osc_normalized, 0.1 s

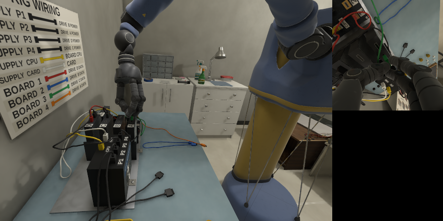R 278 -986 991, 41 11 -90, 47 83 31, 0, tips 0 -6 175, 15 11 180, -15 4 177. Base. Camera 787 -901 1231, -91 9 -41, 7 100 7

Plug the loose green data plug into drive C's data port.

[0.003, 0.000, -0.005, -0.026, 0.081, 0.004, 1.00, 0.000, 0.000, 0.000, 0.000, 0.000, 0.000, 0.000, 0.000, 0.000, 0.000, 0.000, 0.000]
